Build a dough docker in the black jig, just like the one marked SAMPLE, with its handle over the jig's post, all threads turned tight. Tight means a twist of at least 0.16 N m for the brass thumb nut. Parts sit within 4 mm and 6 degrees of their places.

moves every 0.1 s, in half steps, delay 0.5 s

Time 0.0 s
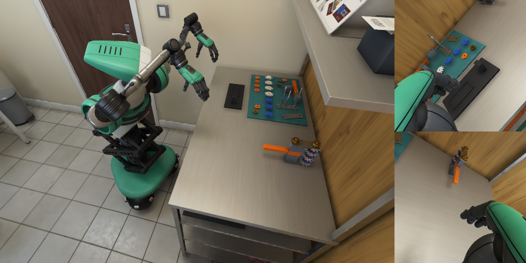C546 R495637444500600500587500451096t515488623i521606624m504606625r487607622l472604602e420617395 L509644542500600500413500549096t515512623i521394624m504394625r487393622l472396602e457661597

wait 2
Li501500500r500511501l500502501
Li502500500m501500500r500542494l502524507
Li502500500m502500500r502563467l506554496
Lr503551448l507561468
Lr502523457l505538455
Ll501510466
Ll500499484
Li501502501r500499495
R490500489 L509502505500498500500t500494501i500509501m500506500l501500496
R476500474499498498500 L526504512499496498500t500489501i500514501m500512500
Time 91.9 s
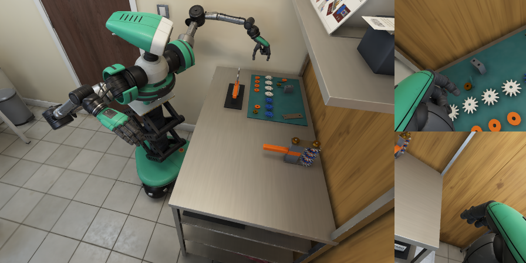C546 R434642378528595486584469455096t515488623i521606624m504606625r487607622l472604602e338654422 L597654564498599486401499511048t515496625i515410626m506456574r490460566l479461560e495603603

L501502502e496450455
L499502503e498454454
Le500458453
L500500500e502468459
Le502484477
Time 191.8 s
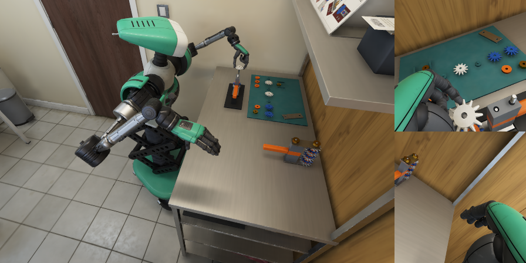C546 R501641364530595491591469473096t515488623i521606624m504606625r487607622l472604602e397653371 L565663552486592463403494522028t515485624i515429625m506455563r490458557l478458551e481661607

L498562501e474526497
L498576501
L499582503
L501574502
L500556500500498500500
L498538501
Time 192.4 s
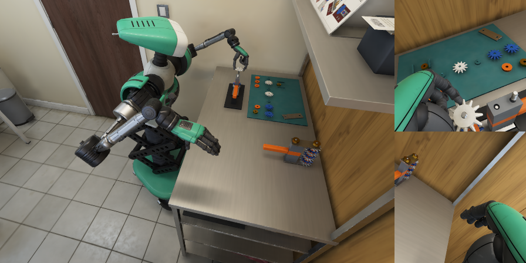C546 R501641364530595491591469473096t515488623i521606624m504606625r487607622l472604602e397653371 L564669552486592463403494522028t515485624i515429625m506455563r490458557l478458551e479665607

L498518501
hold
hold
hold
Li500506500
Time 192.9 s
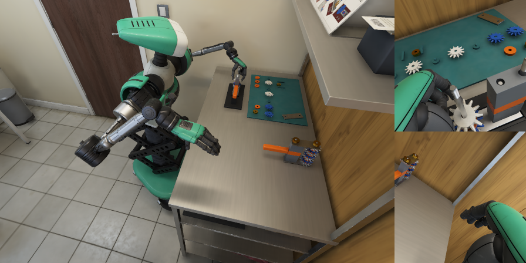C546 R501641364530595491591469473096t515488623i521606624m504606625r487607622l472604602e397653371 L564687552486592463403494522028t515485624i515429625m506455563r490458557l478458551e473671605

Lt500499501i500497502m500500502
Lt500508502i499481502m500501505r500500502l501501501
Lt500521500i500474499m500501509r501503504l500500503
Lt500522499i500473497m500501508r500501505l500501503
Lt500516498i500483497m500500506r500501504l501502506
L500500500t500509498l501502505
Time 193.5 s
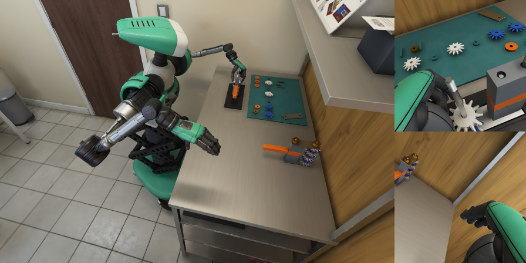C546 R501641364530595491591469473096t515488623i521606624m504606625r487607622l472604602e397653371 L564689552486592463403494522028t515485624i515428626m506455563r490458557l478458551e472671605

Lr500500502
Lr500500502l500500502
L504492505r500500502
L513478514r500500502
L528466526502496499500t500495501i500505501
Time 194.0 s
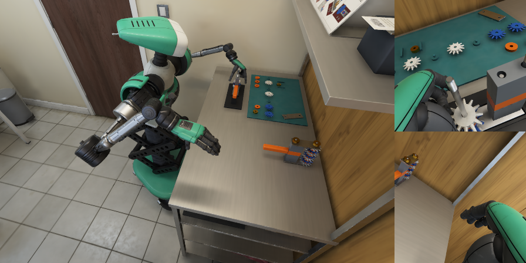C546 R501641364530595491591469473096t515488623i521606624m504606625r487607622l472604602e397653371 L564689552486592463403494522068t515509624i515395624m506457574r490460562l479461557e472671605

L545460543502490499500t500490501i500511501r500500501
L555472553501482497500t500486501i500512501
L557494557503472496500t500488497i500508499
L553514554504466498500t500489491i500508490e507482505
L552522553504464498500t500487483i500510484e505482506
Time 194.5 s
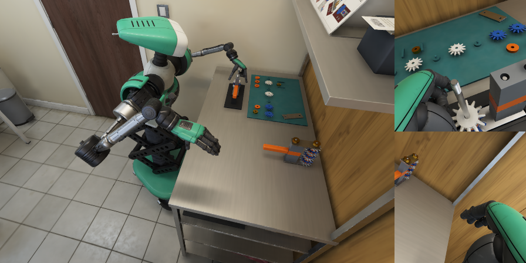C546 R501641364530595491591469473096t515488623i521606624m504606625r487607622l472604602e397653371 L566686554486592463403494522070t515512623i515396624m506456574r490460565l479461560e475669606

L551524551505462497500i501510484e509482505
L550526549505462497500i501503493
L550526549505464497500t500496497i501503497
L550526549505464497500t500498500m500500499l500500499
L550526549505464497500t500499499i500501498m500500501l501500500
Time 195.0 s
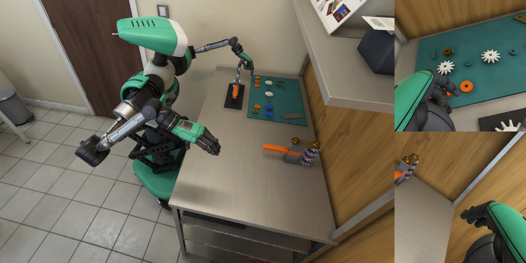C546 R501641364530595491591469473096t515488623i521606624m504606625r487607622l472604602e397653371 L580683568496593463400495500041t516492619i515415621m506456574r490460566l479461560e479663607

L549524545504464500500t501498499i500501499m500501500
L541520538504470500500t501499499m500500501
L530514530504478498500
L518510518502486499500
L509504509502492499500
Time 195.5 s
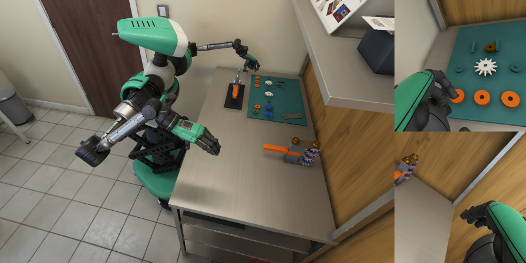C546 R501641364530595491591469473096t515488623i521606624m504606625r487607622l472604602e397653371 L594690582509594468405498468028t516483607i516423608m506456574r490460566l479461559e484657608

hold
hold
hold
hold
L506512488
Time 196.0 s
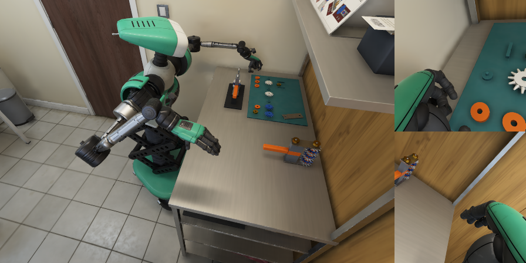C546 R501641364530595491591469473096t515488623i521606624m504606625r487607622l472604602e397653371 L602694590515595473414499449026t517482606i516424607m506456575r490460566l479461560e489647608

L513524476
L517534472
L516536474
L511534481
L506528490
L501516497
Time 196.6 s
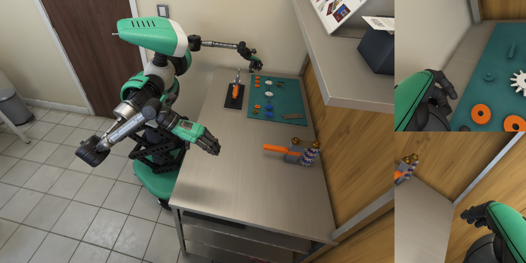C546 R501641364530595491591469473096t515488623i521606624m504606625r487607622l472604602e397653371 L603696589516595474414500448026t517482606i516424607m506456575r490460566l479461560e491643607

hold
hold
Lt500498500i500502501
Lt500496500i500504501
hold
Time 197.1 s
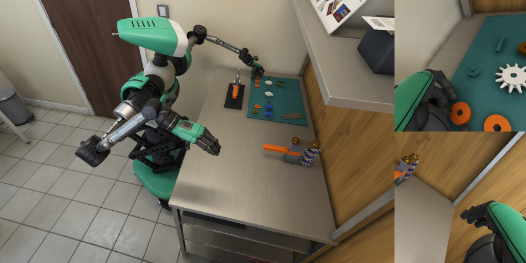C546 R501641364530595491591469473096t515488623i521606624m504606625r487607622l472604602e397653371 L606704584516595474414500449026t517482606i516424607m506456575r490460566l479461560e498631604

Lt500497500i500505500
Li500505500
Li500505500
Lt500504500i501505500
Lt500501500i500501500m500500499
Lt500496499i500502499m500500497r500500498l500500498
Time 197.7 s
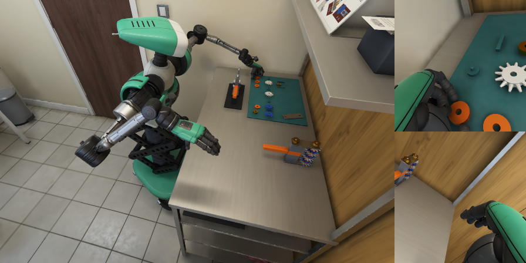C546 R501641364530595491591469473096t515488623i521606624m504606625r487607622l472604602e397653371 L606704584516595474414500449021t517478606i517428607m506456575r490460566l479461560e498632604

Lr500500497l500500497
Lt500495499i500502499m500500497
Lt500497500m500500497r500500497l500500497
Lt500499500m500500497r500500497
Lm500500497l500499498
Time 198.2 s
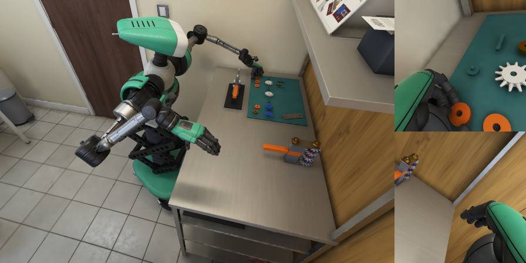C546 R501641364530595491591469473096t515488623i521606624m504606625r487607622l472604602e397653371 L606704584516595474414500449019t517478606i517433607m506456574r490460566l479461559e498632604

Lr500499499
L500498500
L496490497500504500500
L490480494500510500500
L480470485500520500500
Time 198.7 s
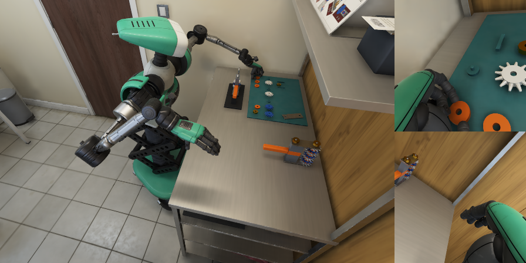C546 R501641364530595491591469473096t515488623i521606624m504606625r487607622l472604602e397653371 L606704584516595474414500449017t517476606i517432607m506456569r490460561l479461555e498632604

L470464479500530500500e455590522
L465460473499534498500e455602513
L461458474499536498500
L461456474500538500500t499498499
L461458474500538500500i501504499r500499499
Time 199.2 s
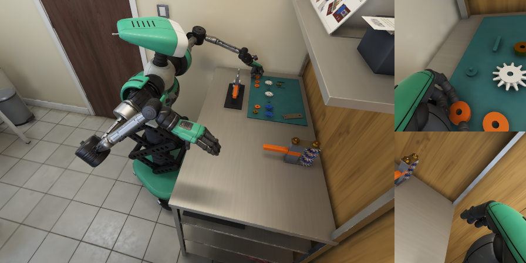C546 R501641364530595491591469473096t515488623i521606624m504606625r487607622l472604602e397653371 L604700582514595473411500455017t517476606i517432607m506456568r490459560l479460554e494637606

L460456473500538500500m500500499l500500499
L460456473500538500500t500498499m500499498r500499498l500499499
L462458472500538500500l500499498
L462458472500538500500m500500498r500500498
L463458474500538500500
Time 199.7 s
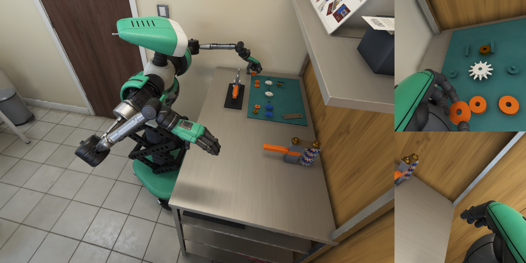C546 R501641364530595491591469473096t515488623i521606624m504606625r487607622l472604602e397653371 L594690575505595469401500485016t517476606i517432607m506456568r490459560l479460554e485656608

L462458472500538500500
L462458472500538500500
L462456472500538500500
L462458472498538501500
L462458472498538501500
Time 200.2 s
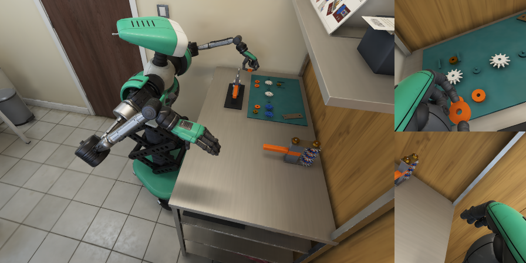C546 R501641364530595491591469473096t515488623i521606624m504606625r487607622l472604602e397653371 L584679568494595470402500519016t517475606i518432608m506456565r490458558l478459552e484659607

L463460474500536500500
L465462475500534500500
L473470480500526500500i500504499
L480478485500518500500t500499499r499500501l500500501
L489488492498510501500i500503499m500500501
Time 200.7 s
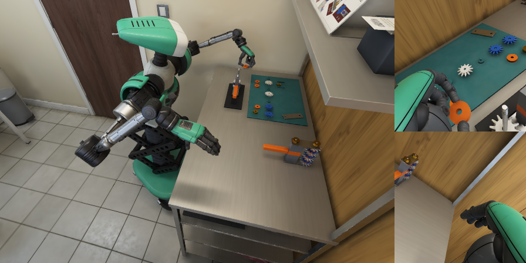C546 R501641364530595491591469473096t515488623i521606624m504606625r487607622l472604602e397653371 L573668560484595473414500551016t517475606i518432608m506456565r490458558l478459552e486656607

Lm500500502r500500502l501501502
hold
Lm500500502
L497500499
L488506488
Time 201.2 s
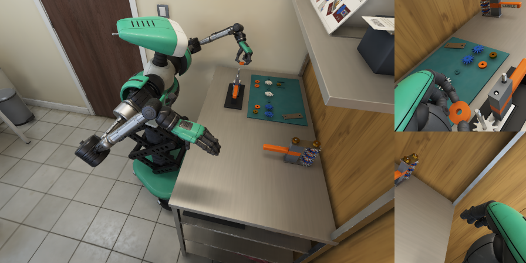C546 R501641364530595491591469473096t515488623i521606624m504606625r487607622l472604602e397653371 L567661556479595477427500568016t517475606i517432608m506456565r490458558l478459553e488652608

L481510478
L481512480
L488512488
L493514495501500502500
L499514498e495500503
L500514500e495500503
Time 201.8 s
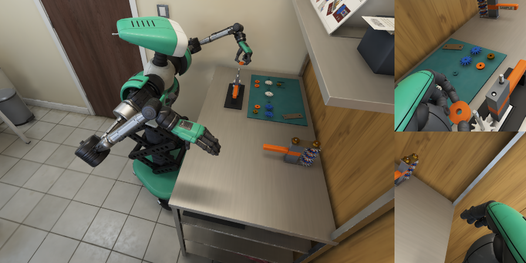C546 R501641364530595491591469473096t515488623i521606624m504606625r487607622l472604602e397653371 L565662554479595477427500568016t517475606i517432608m506456568r490458560l479460554e488654607

L500514500
hold
hold
hold
L501516502
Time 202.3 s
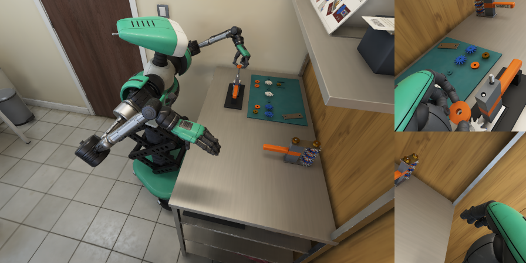C546 R501641364530595491591469473096t515488623i521606624m504606625r487607622l472604602e397653371 L563665552478595477427500568016t517475606i517432608m506456568r490458560l479460554e486656607

L501536502
L498558501
L498570501
L501572502
L501568502
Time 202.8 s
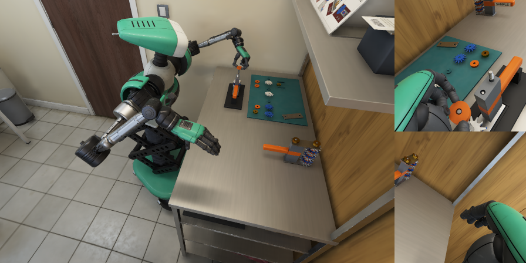C546 R501641364530595491591469473096t515488623i521606624m504606625r487607622l472604602e397653371 L563667551479595477427500568016t517475606i517432608m506456568r490458560l479460554e486657607

L499552503t499500500r500500501
L498534501
L499516503
hold
L498500501t500499500i501504499r500500499
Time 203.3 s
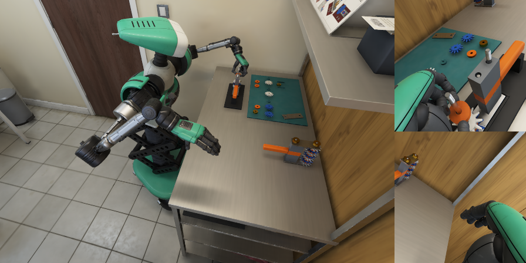C546 R501641364530595491591469473096t515488623i521606624m504606625r487607622l472604602e397653371 L563683552478595477427500568016t517475606i517431608m506456568r490458560l479460554e482666606

Lt500498499m500500499
Ll500499499
Lt501500503i499500505
Lt502508513i497488515m500500502
Lt499523518i497472517m500500505r500500502l500500502
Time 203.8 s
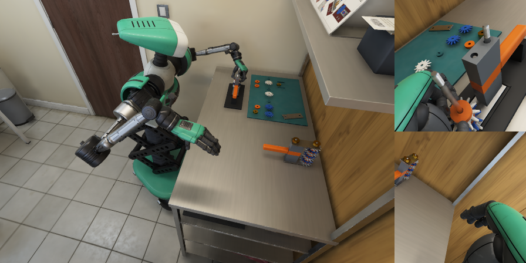C546 R501641364530595491591469473096t515488623i521606624m504606625r487607622l472604602e397653371 L563690552478595477427500568016t517475606i517432607m506456568r490458561l479460554e480668605

L498502501500500500500t493532513i497465510m500500506r500501505l501501504
Lt498528504i500477501m500500505l500500503
Lt500516499i501491499r500502503l500500502
Li502497500r500500502l500500502
Li501499500
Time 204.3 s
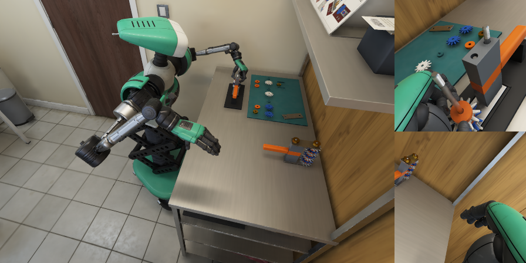C546 R501641364530595491591469473096t515488623i521606624m504606625r487607622l472604602e397653371 L563689552479595477427500568023t518479615i516426618m506456568r490458560l479459554e480668605

L500496500l500501501
L500480500l500501501
L500456500e510476506
L500426500
L500404500
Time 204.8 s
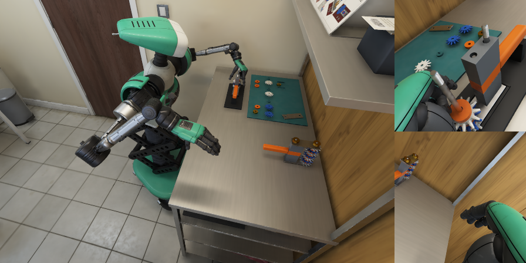C546 R501641364530595491591469473096t515488623i521606624m504606625r487607622l472604602e397653371 L563690552479595477427500568071t515512623i515395624m506456574r491460565l479460558e480668605

L499392498
L502388495500498500500t500498501i500502501
L509390482500490500500t500492501i500508501
L517400467499482503500t500488501i500511501
L528434447497472504500t500487501i500512501
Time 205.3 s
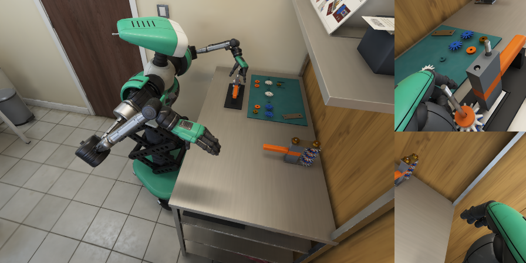C546 R501641364530595491591469473096t515488623i521606624m504606625r487607622l472604602e397653371 L563678552479595477427500568071t515512623i515394624m506456574r491459566l479461559e484662607

L535472434497464504500i500506500
L537510429496460502500i500506500
L538530428496460502500t500498498
L538544428495460503500t500501500i500506500m500500499
L538550428496460500500t499500500i499500500m500500501
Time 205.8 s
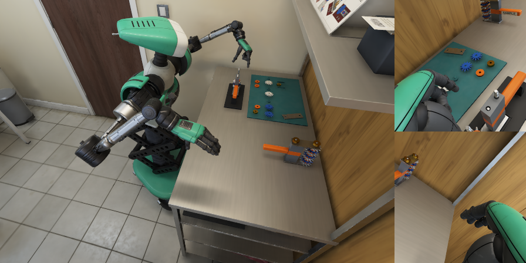C546 R501641364530595491591469473096t515488623i521606624m504606625r487607622l472604602e397653371 L566651547481595475421500561058t515504624i515405625m506456574r491459566l479461559e490642608

L538554428496458500500t500499500e531438472
L538552428496458500500i500498500m500500501e540430458
L538552426496460500500e550426443
L538552426496460500500
L538554428496460500500
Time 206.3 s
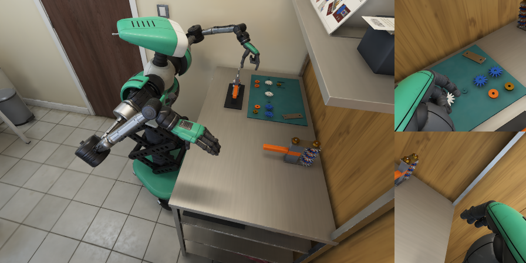C546 R501641364530595491591469473096t515488623i521606624m504606625r487607622l472604602e397653371 L576656529488594467405499530046t516496625i515414625m506456574r491459566l479461559e495627605

L537554429496458500500
L536552427496458497500e567472403
L537552429496460497500e571508412
L537550429496462497500e571538421
L536548436497462499500e565554428
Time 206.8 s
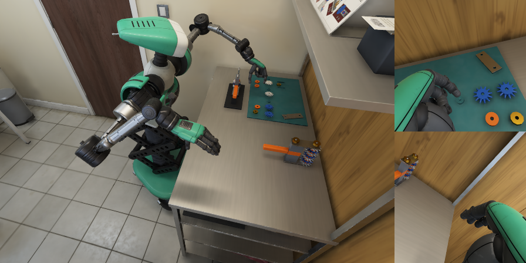C546 R501641364530595491591469473096t515488623i521606624m504606625r487607622l472604602e397653371 L587669510501593462400499494046t516495625i515412625m506456575r491459566l479461559e508608589

L528538448497470499500e547542437
L520524464496478497500e530528452
L508514480e515516475
Le505508493
L499500503500500500500
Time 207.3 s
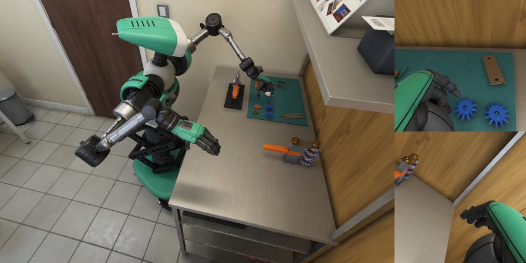C546 R501641364530595491591469473096t515488623i521606624m504606625r487607622l472604602e397653371 L597682491516591463408500461046t516495625i515412625m506456575r491459566l479461559e526610566

hold
L500504500
L505518491
L507534483
L509542482e517532481
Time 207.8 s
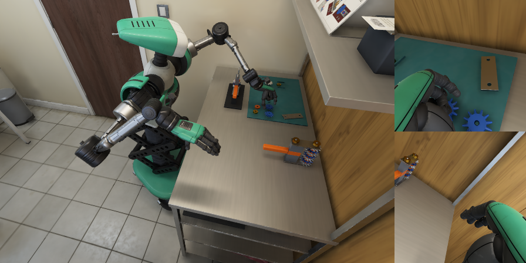C546 R501641364530595491591469473096t515488623i521606624m504606625r487607622l472604602e397653371 L601687484522591464414500449046t516495625i515412625m506456575r491459566l479461559e530614560

L508542485500498500500e516544488
L503540492e513544496
L501528497e507526497
L498518501e504514498
hold
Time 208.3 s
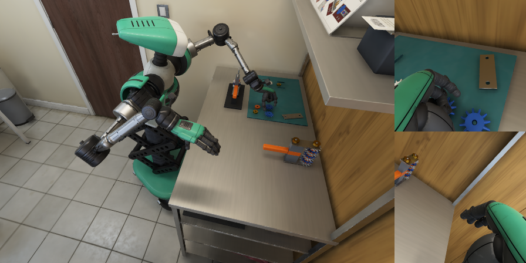C546 R501641364530595491591469473096t515488623i521606624m504606625r487607622l472604602e397653371 L602691482521591464414500449046t516495625i515412625m506456575r491459566l479461559e532618556

hold
Lt500499500i500503500
Lt500497500i500505500
Li500505500
Lt500497500i500505500
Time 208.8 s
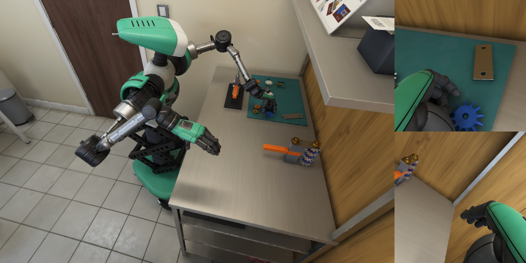C546 R501641364530595491591469473096t515488623i521606624m504606625r487607622l472604602e397653371 L602699480522591464414500448046t516495625i515412625m506456575r491459566l479461559e534624556

Lt500497500i500505500
Li500505500
Lt500497500i500505500
Lt500497500i500505500
Lt500496500i500505500
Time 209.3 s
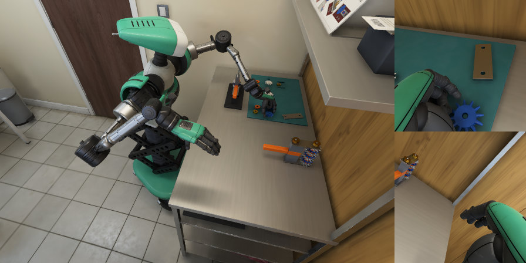C546 R501641364530595491591469473096t515488623i521606624m504606625r487607622l472604602e397653371 L602699480522591464414500448041t516492625i515417625m506456575r491459566l479461559e534624556

L500500500t500496500i500505500
Lt499500500i500502500
Lt500496499i500504499m500500499
Lt500492499i501507499m500500497r500500497l500500497
Ll501500497
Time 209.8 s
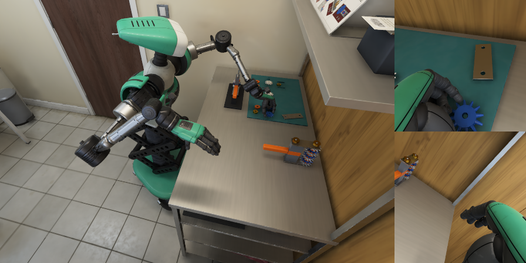C546 R501641364530595491591469473096t515488623i521606624m504606625r487607622l472604602e397653371 L602699480522591464414500448033t515488625i515424625m506456575r491459566l479461559e534624556

Lt500492499i501508499m500500497
Lt500492500m500500497r499500497l501499498
Li500508499m500500497l500500498
Lt500491500m500500497r500500497l500500498
Lt500491499i500509499m500500497r500499497l500500498
L500498500
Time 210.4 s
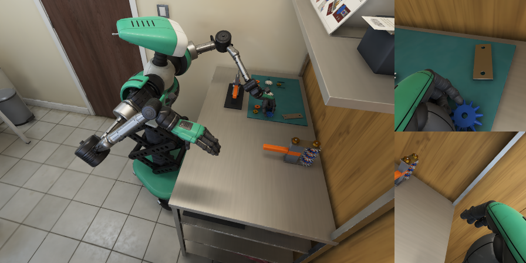C546 R501641364530595491591469473096t515488623i521606624m504606625r487607622l472604602e397653371 L602699480522591464414500448028t515486624i516428625m506456572r491459563l479461557e534624556

L499488503t500490499m500500497r500499498l500499498
L495474509t500491499m500500497r500499498
L489458523t500493499i501507499m500499498l500499499
L481444538m500500501r500500501l500500501
L475432554500502500500t500498500i500503500m500500502
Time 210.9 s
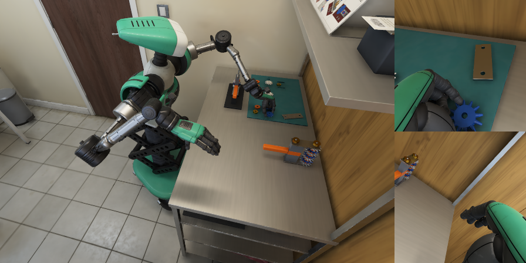C546 R501641364530595491591469473096t515488623i521606624m504606625r487607622l472604602e397653371 L602699480522591464414500448028t515485625i515428626m506456567r490459559l479460554e534624556

L472428562t500497500i500504499
L481452543t499499501i499500501m500500509r500501508l501502507
L493482517t500497501i500502501
Lt500497501
Lt500495500i501505500
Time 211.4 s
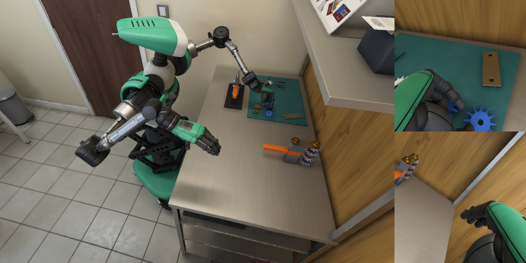C546 R501641364530595491591469473096t515488623i521606624m504606625r487607622l472604602e397653371 L599687487522591464414500448015t516476624i516436625m506456565r490458558l478459553e529619565

Lt500494500i501505500
L498498501t499494500i500505500
Lt499495500i500505500
L500492500t500505500i499491500
L500478500t500512500i499484500
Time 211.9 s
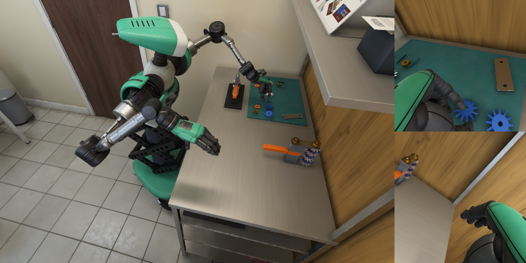C546 R501641364530595491591469473096t515488623i521606624m504606625r487607622l472604602e397653371 L597681493521591464414500449009t515472625i516440626m506456574r490459566l479461560e526617572

L500466500t500517500i499479500
L500462500t500514500i499484500
L500472500
L500486500
hold
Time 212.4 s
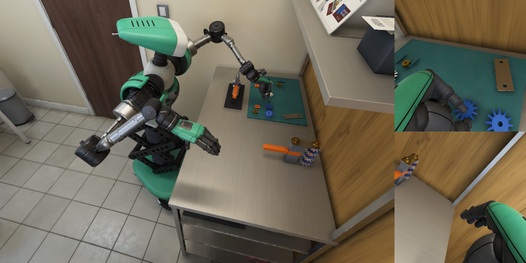C546 R501641364530595491591469473096t515488623i521606624m504606625r487607622l472604602e397653371 L597679493521591464414500449010t515472625i515437626m506456574r490459566l479461560e525616572

hold
hold
hold
Lt500503500i500496500
Lt500511501i500487501
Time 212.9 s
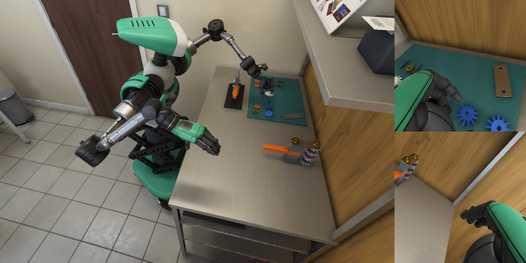C546 R501641364530595491591469473096t515488623i521606624m504606625r487607622l472604602e397653371 L597674493521591464414500449032t515485625i515421626m506456574r490459566l479461560e524614572

Lt500520500i500479499
Lt500522498i501479497
Lt501516497
hold
Lt500503499
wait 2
L502510495503504501500t500492502i500509502
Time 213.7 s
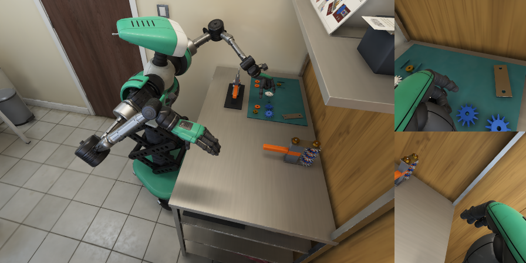C546 R501641364530595491591469473096t515488623i521606624m504606625r487607622l472604602e397653371 L597674493521591464414500449068t515509624i515396624m506456574r490459566l479461560e524614572

L506522484504510503500t500486502i500515502
L511538472506518504500t500485500i500517496
L514548464508522503500t500488495i500513491
L515552462511524504500t500490489
L512550461511524504500t500495492i500503492
L509542469507518501500t500498494i500503494
